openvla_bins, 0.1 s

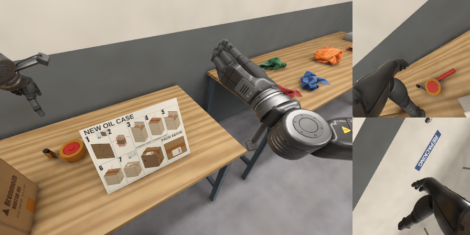R 159 -138 414, 29 -71 64, -93 -37 1, 96, tips 15 -12 123, 21 106 124, 4 106 126, -13 106 122, -28 104 102. L -480 -48 572, 0 72 69, 60 55 -58, 96, tips 15 22 117, 21 -116 118, 4 -117 119, -13 -118 115, -28 -113 96. Base. Head 0 43. Camera 1482, 0 -72 -69

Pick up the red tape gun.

129 129 128 126 127 129 255 128 128 128 128 128 128 128 128 128 128 128 128 128 128 128 126 138 142 128 128 128 255 128 128 128 128 128 128 128 128 128 128 128 128 128 128 128 128 128 128 128 128
